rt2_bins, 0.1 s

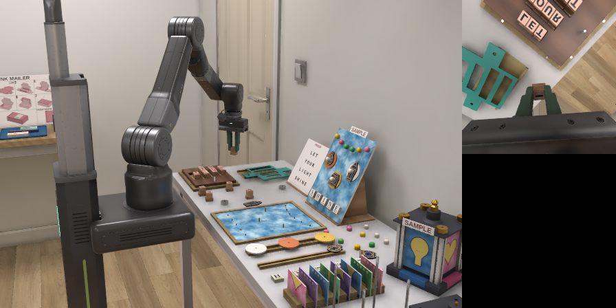R 481 383 94, 0 0 -100, -68 73 0, 19. Base. Camera -217 -1478 653, 33 90 -28, 94 -35 -1

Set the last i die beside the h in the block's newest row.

0 116 123 128 129 128 90 255 128 128 128
